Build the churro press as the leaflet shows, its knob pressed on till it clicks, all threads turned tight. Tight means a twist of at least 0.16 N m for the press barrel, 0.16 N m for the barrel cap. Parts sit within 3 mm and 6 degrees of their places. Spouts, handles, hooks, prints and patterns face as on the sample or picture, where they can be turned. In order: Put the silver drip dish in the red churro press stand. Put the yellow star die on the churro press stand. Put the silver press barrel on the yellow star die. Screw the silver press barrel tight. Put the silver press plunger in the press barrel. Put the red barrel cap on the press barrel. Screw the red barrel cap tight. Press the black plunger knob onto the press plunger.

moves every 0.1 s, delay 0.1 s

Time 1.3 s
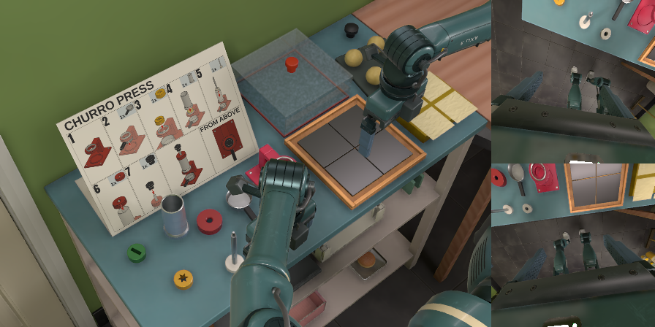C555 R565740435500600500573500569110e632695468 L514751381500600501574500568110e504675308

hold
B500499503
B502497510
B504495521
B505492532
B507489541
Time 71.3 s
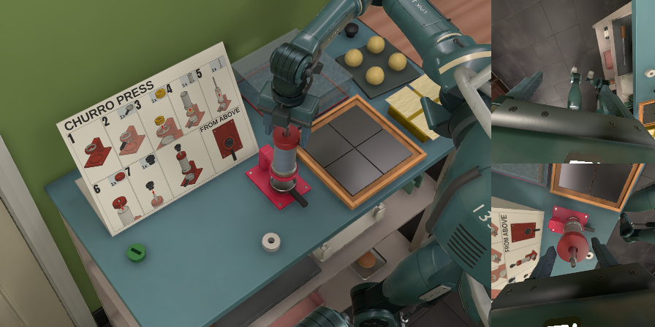C555 R521768455500600501594500466068e569714513 L522751322499600500493500600110e572674270

R500500500499447500500
R500500500500447500500
R500500500500447500500
R500500500500447500500e500497500 Le501500500
R500500500500447500500
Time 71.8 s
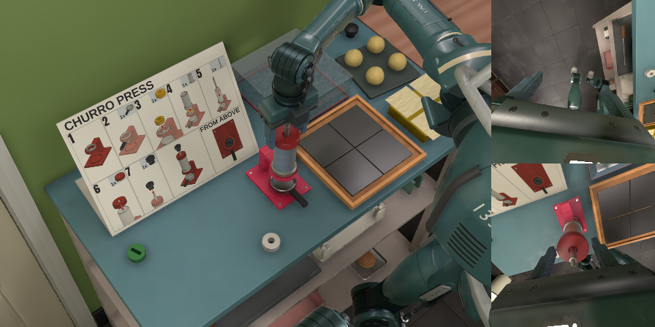C555 R521768455500600500579500562068e569714513 L522751322499600500493500600110e572674270

R500500500500447500500
R500500500500447499500
R500500500500447499500
R500500500500447500500
R500500500500447500500
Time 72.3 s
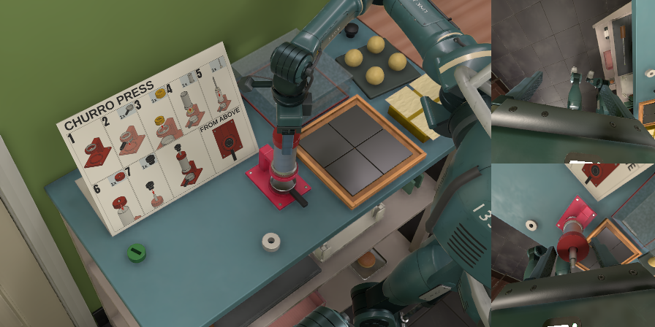C555 R521768455500600500490500600068e569713513 L522751322499600500493500600110e572674270

R500500500500451500500
R500500500500470500500
R500500500500490500500
hold
R500500500500500500500
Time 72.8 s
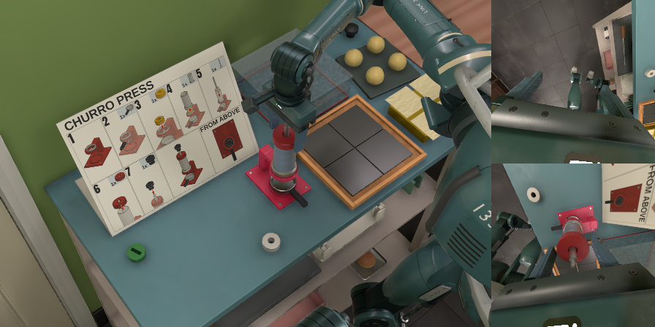C555 R521768455500600500438500578068e569714513 L522751322499600500493500600110e572674270

hold
R500500500500500500460
R500500500500500500460
R500500500500500500460
R500500500500500500460
R500500500500500500490
R500500500500500500490
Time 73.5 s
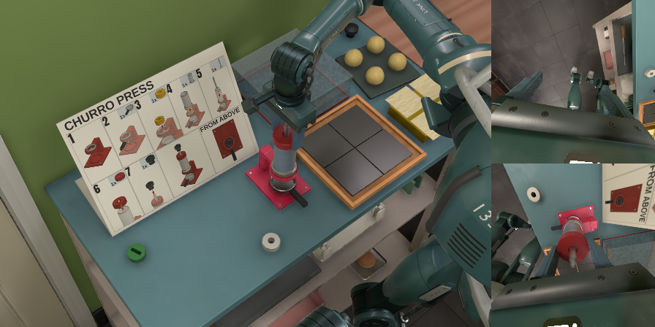C555 R521768455500600500438500578055e569714513 L522751322499600500493500600110e572674270

R500500500500504500490e500496500 Le501500500
R500500500500523500500
R500500500500543500500
R500500500500552500500
R500500500500554500500
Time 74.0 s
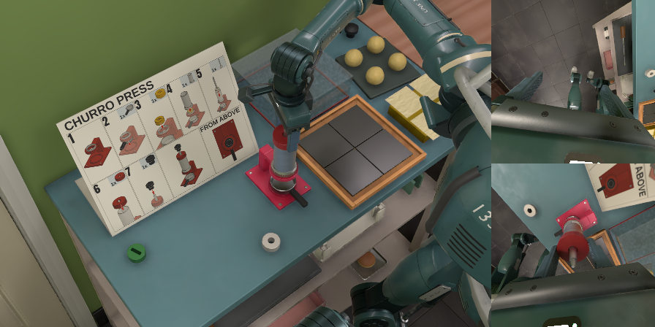C555 R521768455500600500477500597054e569713513 L522751322499600500493500600110e573674270

R500500500500555500500
R500500500500555500500
R500500500501554500500e500497500 Le500500500
R500499501501554500500
R500499501501554500500
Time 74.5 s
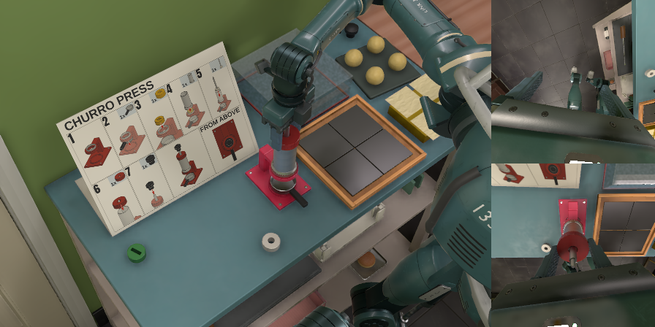C555 R521768455500600500572500570054e569713513 L522751322499600500493500600110e572674270

R500499501501554500500
R500499501501554500500
R500499501501555500500
R500499501501555500500e499497499
R500499501501554500500 Le500503498
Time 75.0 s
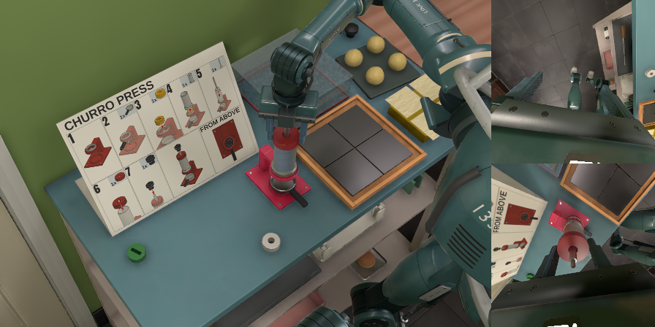C555 R521768455500600500597500474054e569714513 L522751322499600500493500600110e573674270

R500499501501554500500e499498498
R500499501501554499500
R500499501501554499500
R501499501501555499500
R501498500501555499500
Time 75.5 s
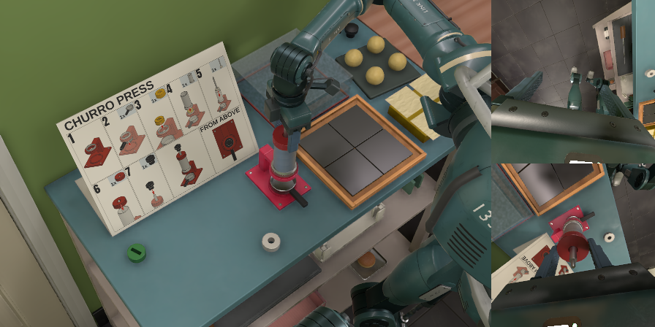C555 R521768455500600500528500404054e569713513 L522751322499600500493500600110e572674270

R501498500501554499500
R501498500501554499500e499497499 Le501500500
R501498500500554499500
R500498500500554499500
R500498500500554499500
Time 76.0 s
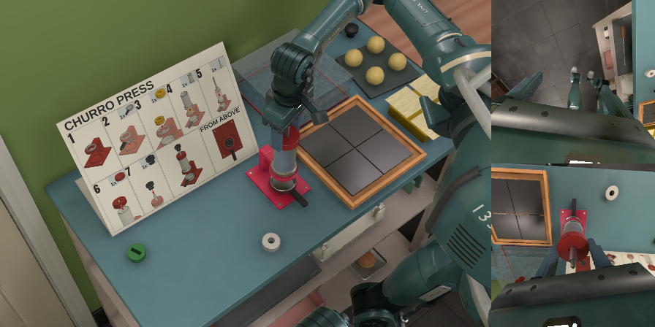C555 R521768455500600500432499427054e569713514 L522751322499600500493500600110e572674270

R500498500500555499500
R500498500500555499500
R500498500500554500500e500497499
R500498500500550500500
R500497500500532500500
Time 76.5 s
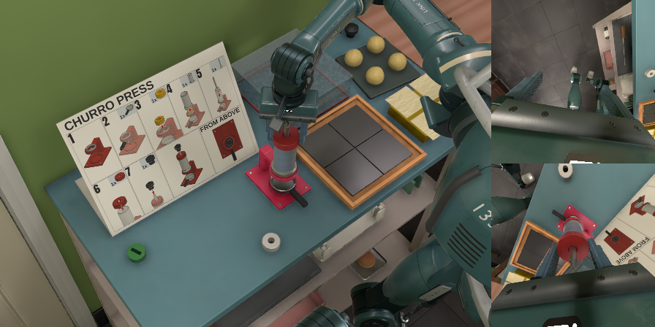C555 R521768455500600500402500520054e569713513 L522751322499600500493500600110e572674270

hold
hold
hold
R500497500500500500514
hold
hold
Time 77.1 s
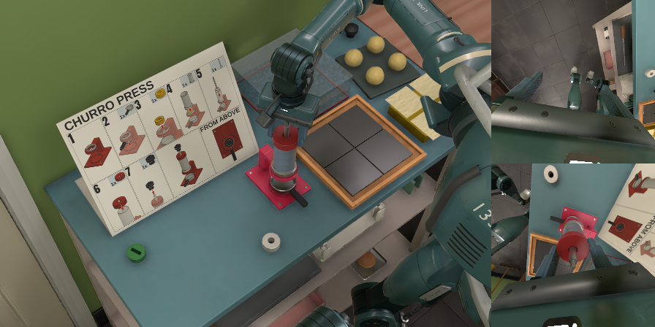C555 R521768455499600500407500538058e569713513 L522751322499600500493500600110e572674270

hold
R501502500500496499500
R501503500500488499500
R500502500500476500500
R500501500500462500500
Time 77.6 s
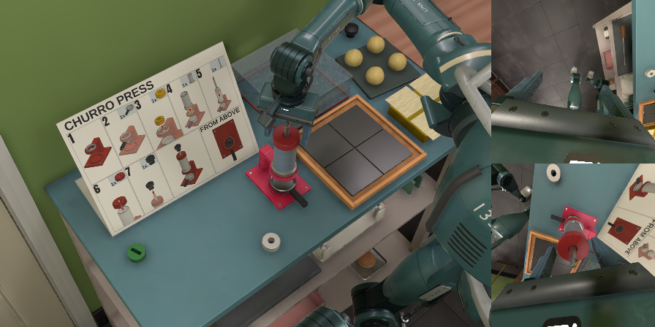C555 R521768455500600500405500530068e569713513 L522751322499600500493500600110e572674270

R500501500500453500500
R500500500500451500500
R500500500500450500500
R500500500500450499500e500497500 Le501500500
R500500500500450499500
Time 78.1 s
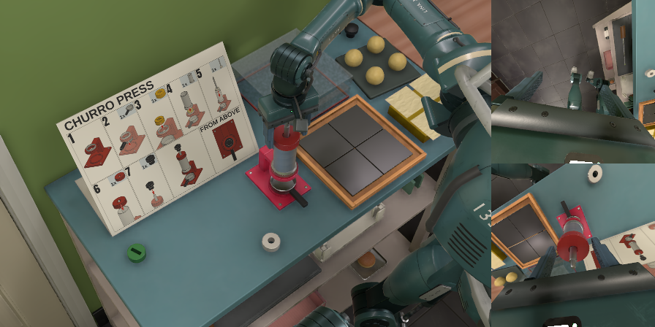C555 R521769455500600500414500449068e569714513 L522751322499600500493500600110e572674270

R500499500499450500500
R500500500499450500500
R500500500500450500500
R500500500500450500500
R500500500500450500500
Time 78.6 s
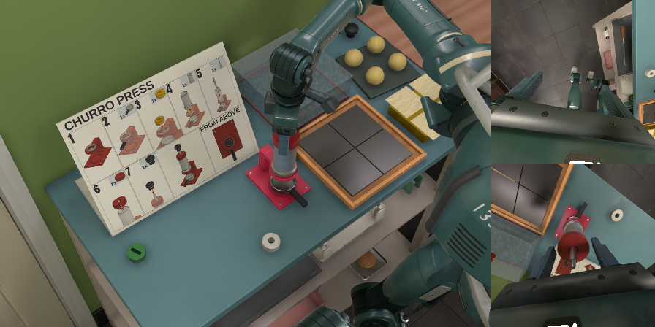C555 R521768456500600500492500400068e569713513 L522751322499600500493500600110e572674270

R500500500500451500500e500497500 Le501500500
R500500500500451500500
R500500500500450500500
R500500500500450499500
R500500500499450499500
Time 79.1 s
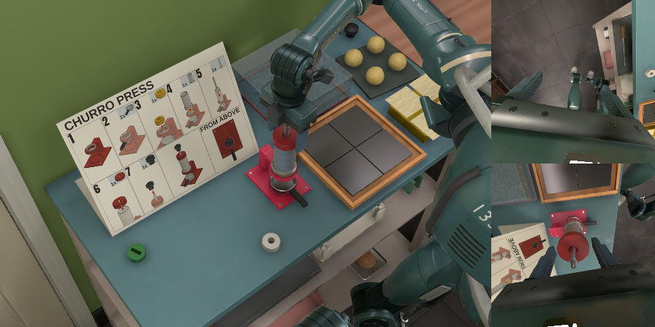C555 R521769455500600501576501435068e569713513 L522751322499600500493500600110e572674270

R500500500499450500500
R500500500500462500500
R500500500500482500500
R500500500500495500500
hold
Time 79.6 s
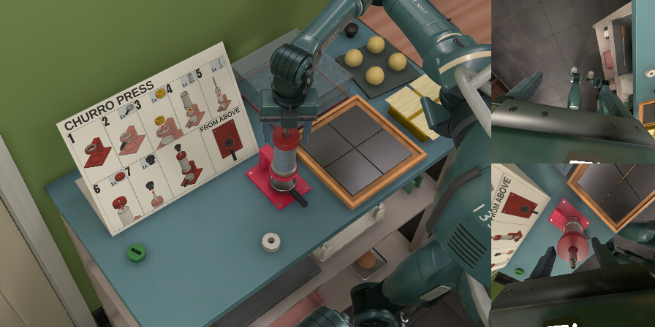C555 R521769455500600500600500502068e569714513 L522751322499600500493500600110e572674270

hold
R500500500500501500460
R500500500500500500460
R500500500500500500460
R500500500500500500460
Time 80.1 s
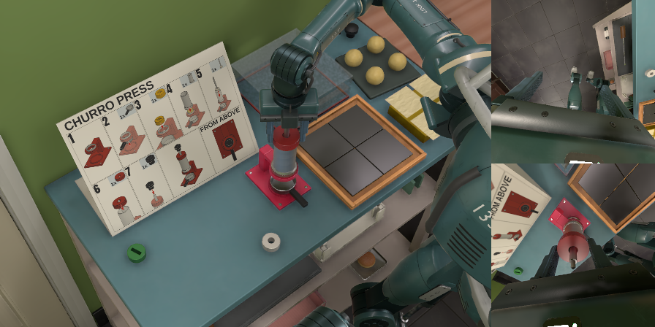C555 R521768455500600500600500503055e569714513 L522751322499600500493500600110e572674270

R500500500500500500490
R500500500500500500490
R500500500500512500490
R500500500500532500500e500496500 Le500501500
R500500500500545500500
R500500500500549500500
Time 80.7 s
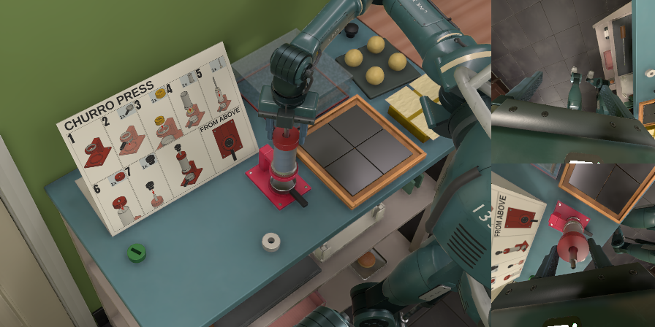C555 R521769455500600500596500471054e569713513 L522751322499600500493500600110e572674270

R500500500500550500500
R500500500501550500500
R500500500501550500500
R500499500501551500500
R500499500501551500500e501497499
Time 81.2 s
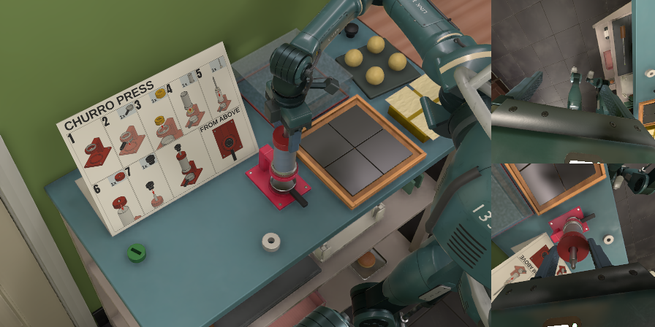C555 R521769455501600500533500406054e569714513 L522751322499600500493500600110e572674270

R500499500501550500500
R500499500501550500500
R500499500501550500500
R500499500501550500500
R500499501501550500500
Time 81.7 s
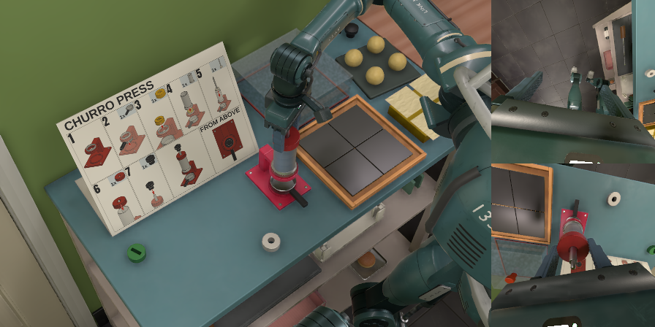C555 R521769455500600499442499419054e569713513 L522751322499600500493500600110e572674270

R500499501501550499500
R500499501501550499500e498497499
R500499501501545499500 Le500502499
R500499501501536499500e499498498
R500499501501523499500
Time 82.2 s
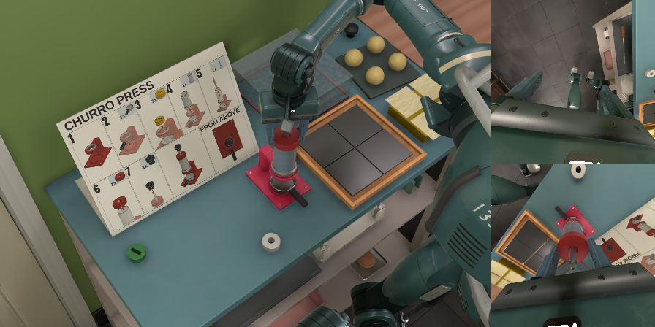C555 R521769455499600499400499493054e570713514 L522751322499600500493500600110e572674270

R500498501501510499500
hold
R500498500500508499500
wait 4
R500497501
R500496501
hold
hold
R500496501500507499514
hold
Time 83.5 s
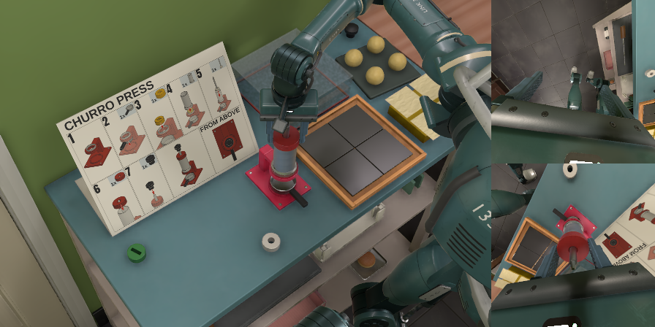C555 R521769455500600499400500502054e569713513 L522751322499600500493500600110e572674270

hold
hold
R500501499
hold
hold
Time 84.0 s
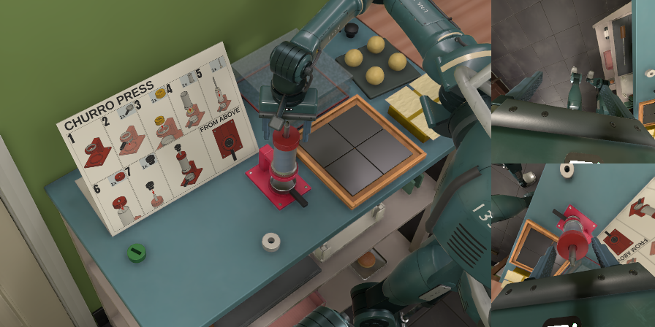C555 R521768456500600499400500508068e569713513 L522751322499600500493500600110e572674270

hold
hold
hold
R500502500
hold
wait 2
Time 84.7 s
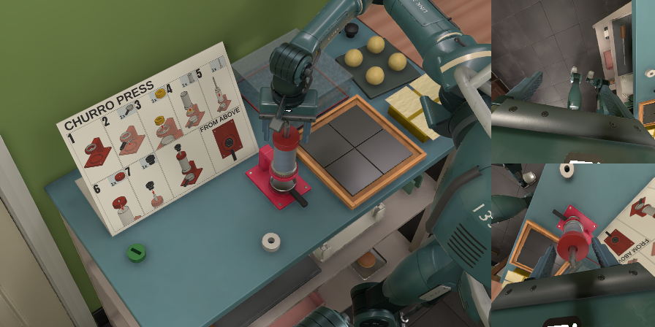C555 R521768455500600499400500508068e569713513 L522751322499600500493500600110e572674270

R502488504500501500500
R505478511500503500500
R511483527500507500500
R517495542500512500500
R520504549500516500500
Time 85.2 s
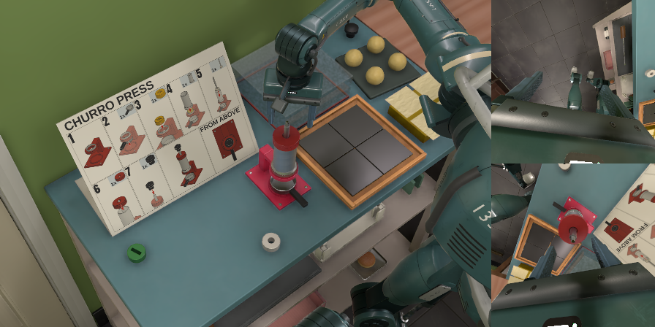C555 R524762464500600499401500516068e576712516 L522751322499600500493500600110e572674270

R520509550500518500500
R520512550501519500500e549506503
R520513549501520500500e545506499
R520513549500521500500e541506496
R520512550500522500500
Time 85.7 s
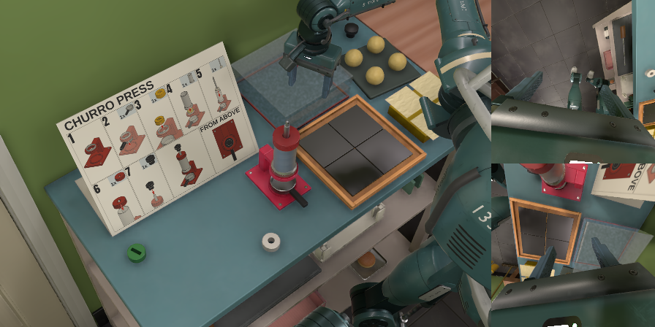C555 R535768491500600499413500550068e603715519 L522751322499600500493500600110e573675270

R520513550500523499500
R520513549501524499500
R520512549501524500500e522501494
R520512549501524500500e519504494
R520513549500524500500e516502495
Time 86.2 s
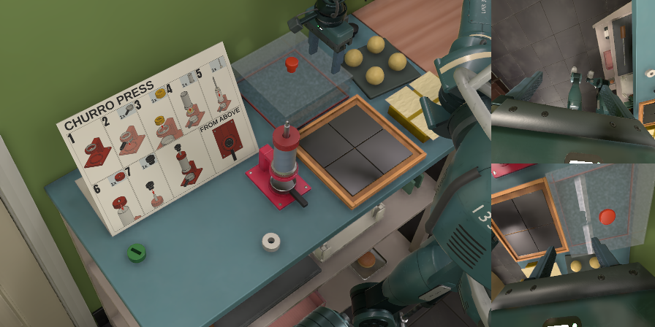C555 R547775518500600499444501583068e621716516 L522751322499600500493500600110e572675270

R519513550500524500500e509500497
R520512550501523500500e505503498
R519512549501523500500e502504499
R520512549501522500500
R520513549501521500500
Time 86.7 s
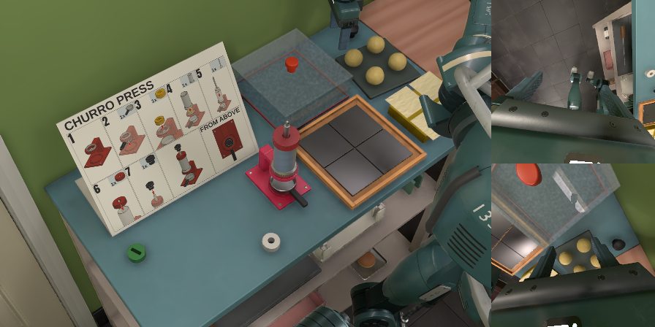C555 R557782546499600498486501599068e625718514 L522751322499600500493500600110e572674270

R519513549501520500500
R519513549501518500500e484504505
R518516547501516500500e480506505
R517519543500515500500e474506505
R511522531500511500500
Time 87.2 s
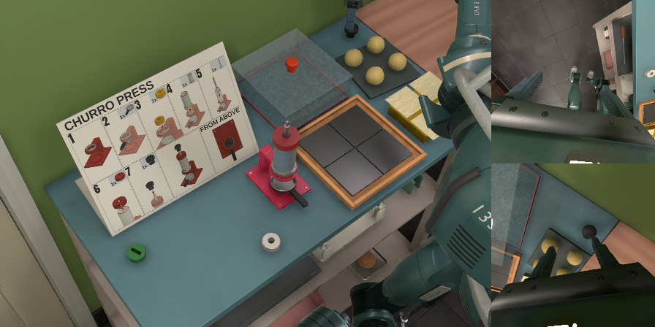C555 R568790572499600499521501598068e618719516 L522751322499600500493500600110e573675270

R505523518501506500500
R502515508
hold
hold
hold
R500509500500501500489
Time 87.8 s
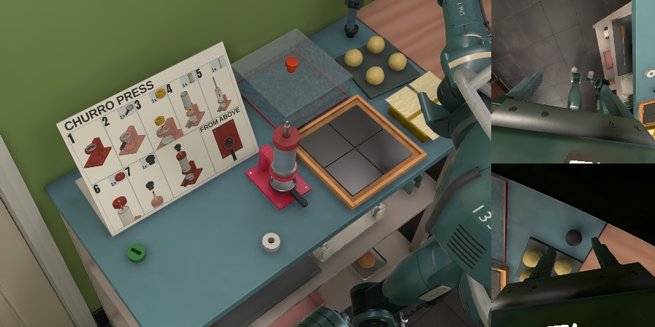C555 R571798579499600499530501596068e609721518 L522751322499600500493500600110e573675270

R500518501
R500521501
R500519501
R501512501500499500500e484495502
R500509501e477486501
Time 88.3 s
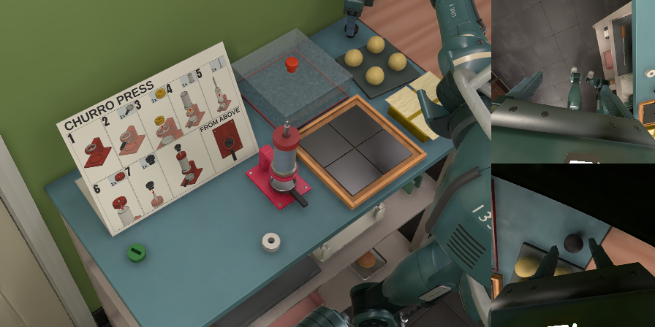C555 R571806580499600499531501595057e604722518 L522751322499600500493500600110e573675270

R501509501501500500500e479488501
hold
R500501500
hold
hold
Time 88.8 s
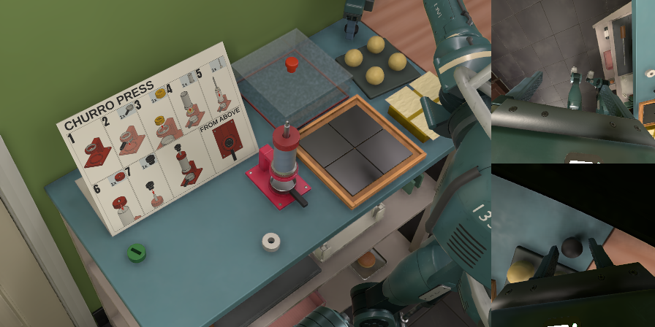C555 R571810580499600500530500595057e597718519 L522751322499600500493500600110e572675270

R499501499
R499502499
hold
hold
R501500499500500500460
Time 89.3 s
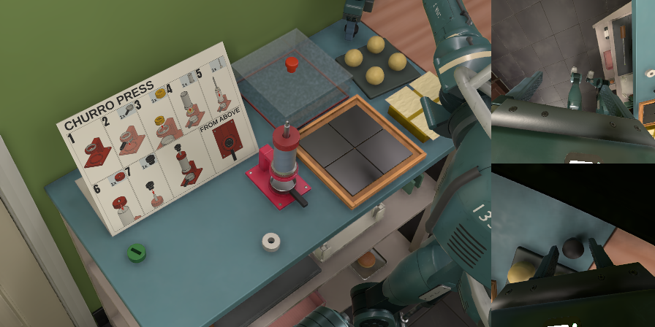C555 R571810580498600500530501595057e596718519 L522751322499600500493500600110e572675270

R501500499500500500460
R500500500499500500460
R500500501500500500460
R499500500500500500461
hold
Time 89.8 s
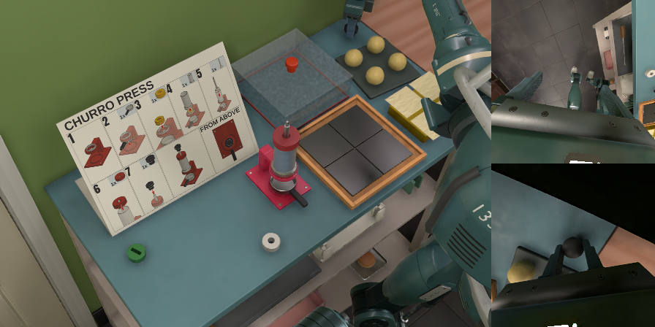C555 R571810580498600500530501595037e596718519 L522751322499600500493500600110e572674270

hold
hold
R500488499500499500500
R500474498500498500500
R499463495500495500500
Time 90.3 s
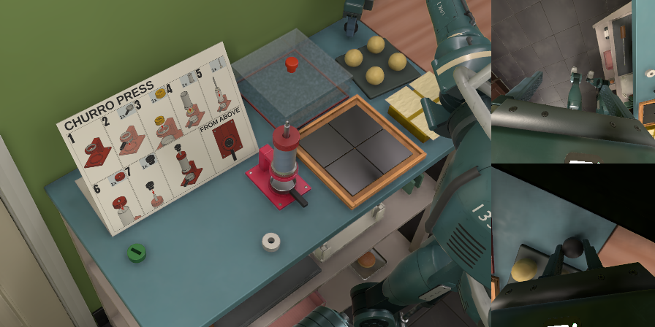C555 R571807579498600499529501596036e599718519 L522751323499600500493500600110e572675270

R496457489500491500500e535490498
R491457479500489500500e534490495 Le500499501
R486461468499487500500e531488493
R482468459500485500500e525488494
R480475454500484500500e522490493
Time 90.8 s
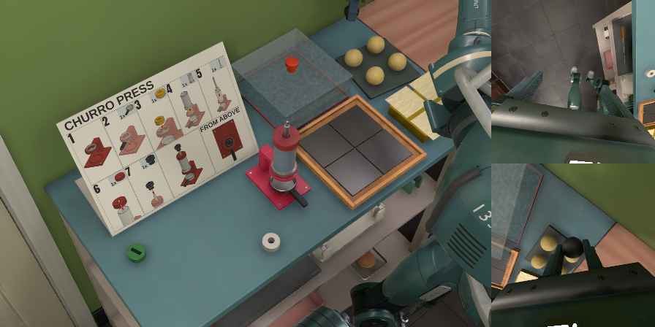C555 R567785568499600500510500600036e617712517 L522751322499600500493500600110e572674270

R480480451499483500500e515493495
R479483450498482500500e511496496
R479484449498481500500
R479483449499480500500
R480483450499480500500
